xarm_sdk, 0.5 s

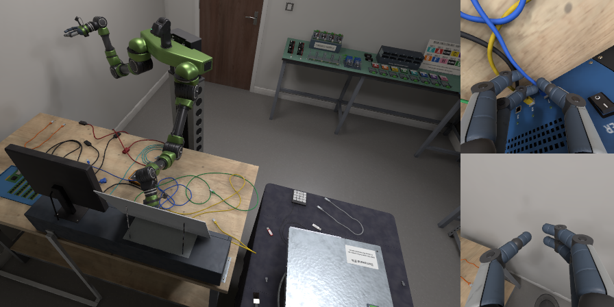R 285 -744 1301, 74 -62 -27, -64 -77 0, 18, tips 0 -18 145, 12 17 147, -12 17 147. L 675 579 891, 22 11 -97, 23 96 16, 7, tips 0 7 145, 12 -28 147, -12 -5 144. Base. Camera 1038 1270 2107, -58 -41 -70, -64 76 8
right.set_servo_cartesian([284.8, -744.3, 1300.5, -179.9, -74.6, -40.1])
right.set_gripper_position(119)
right.move_thumb(0.0, -18.0, 145.1)
right.move_index(11.5, 16.5, 146.9)
right.move_middle(-11.5, 16.8, 146.7)
left.set_servo_cartesian([674.7, 578.6, 891.4, 170.7, 10.8, 164.5])
left.set_gripper_position(44)
left.move_thumb(0.0, 7.2, 145.2)
left.move_index(11.5, -28.3, 146.8)
left.move_middle(-11.5, -4.6, 143.8)
base.move(0.0, 0.0, 0.0)

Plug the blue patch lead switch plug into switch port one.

right.set_servo_cartesian([284.5, -744.5, 1300.4, -179.9, -74.6, -40.1])
right.move_thumb(0.0, -18.1, 145.2)
right.move_index(11.5, 16.8, 147.0)
right.move_middle(-11.5, 17.4, 146.4)
left.set_servo_cartesian([679.9, 580.7, 892.0, 170.6, 10.8, 164.5])
left.set_gripper_position(0)
left.move_thumb(0.0, 8.7, 143.4)
left.move_index(11.5, -28.0, 146.7)
left.move_middle(-11.5, 12.0, 133.0)
base.move(-0.1, 0.0, 0.0)
